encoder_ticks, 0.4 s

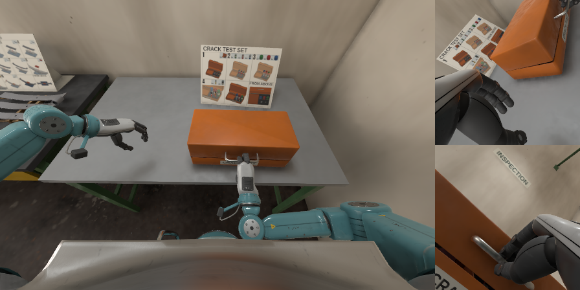R joints 33 29 -97 115 -70 -97 96, 393 -86 928, 84 -4 -54, 54 -3 84, 1, tips 15 38 125, 21 54 127, 4 54 126. L joints 21 67 -21 115 79 -56 -16, 442 294 973, 6 -6 -100, -71 70 -9, 40, tips 15 -19 124, 21 -75 125, 4 -74 125. Torso joints 353. Base. Head 0 54. Camera 127 -1 1399, 58 0 -81, 0 -100 0
2419,2383,945,3354,1254,947,3145,1,15,38,125,21,54,127,4,54,126,2292,2805,1813,3361,2945,1410,1869,40,15,-19,124,21,-75,125,4,-74,125,353,0,0,2048,2049,2666

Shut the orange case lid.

2410,2380,939,3351,1248,945,3144,1,17,54,119,20,43,123,4,50,124,2288,2808,1816,3364,2946,1414,1869,40,15,-19,124,21,-75,125,4,-73,125,353,0,0,2048,2049,2666
